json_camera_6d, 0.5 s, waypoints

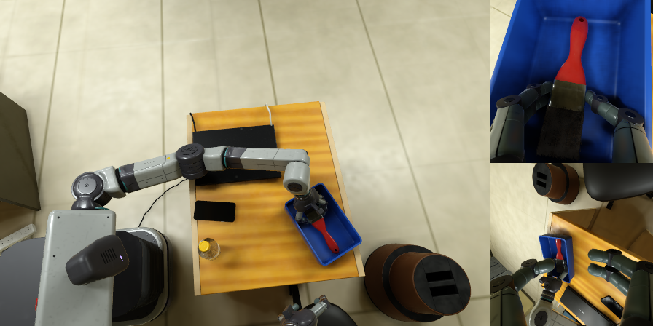R 169 378 782, 42 1 91, -75 56 34, 44, tips 0 -31 129, 12 30 130, -12 30 131. L 246 193 1063, 37 63 68, -80 59 -10, 48, tips 0 27 144, 12 -34 146, -12 -43 145. Camera 1089, 0 -35 -94
{"right": {"position": [0.169, 0.378, 0.782], "rotation": [0.511, 0.825, -0.241, -0.753, 0.565, 0.339], "gripper": 0.044, "thumb": [0.000, -0.031, 0.129], "index": [0.012, 0.030, 0.130], "middle": [-0.012, 0.030, 0.131]}, "left": {"position": [0.246, 0.193, 1.063], "rotation": [0.465, 0.510, -0.724, -0.803, 0.588, -0.102], "gripper": 0.048, "thumb": [0.000, 0.027, 0.144], "index": [0.012, -0.034, 0.146], "middle": [-0.012, -0.043, 0.145]}}

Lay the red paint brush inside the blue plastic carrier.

{"right": {"position": [0.169, 0.378, 0.783], "rotation": [0.511, 0.825, -0.241, -0.753, 0.565, 0.338], "gripper": 0.045, "thumb": [0.000, -0.031, 0.129], "index": [0.012, 0.030, 0.131], "middle": [-0.012, 0.030, 0.131]}, "left": {"position": [0.246, 0.194, 1.067], "rotation": [0.465, 0.514, -0.720, -0.803, 0.587, -0.099], "gripper": 0.053, "thumb": [0.000, 0.030, 0.144], "index": [0.012, -0.036, 0.147], "middle": [-0.012, -0.046, 0.145]}}
